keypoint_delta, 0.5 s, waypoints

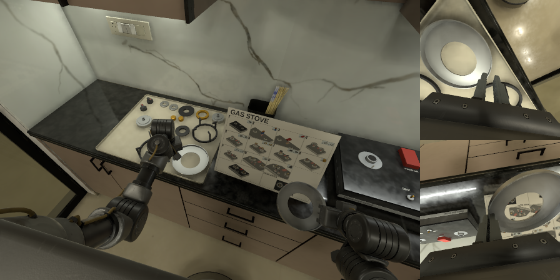R 354 582 214, 14 83 55, -97 0 25, 3. L -175 704 496, -3 100 9, -93 0 -38, 15. Base. Camera 770, 0 76 65, 100 0 0

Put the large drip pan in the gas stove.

R500500500495499501504499499 L500546500499501498499501498 B500500500
